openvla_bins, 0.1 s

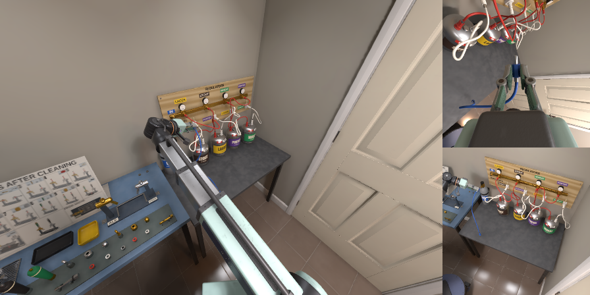R -153 -108 794, 52 -13 84, 54 -71 -45, 14. Head -4 38. Camera 865, 0 -79 -62

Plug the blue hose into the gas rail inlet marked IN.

122 126 134 127 131 115 0 128 128
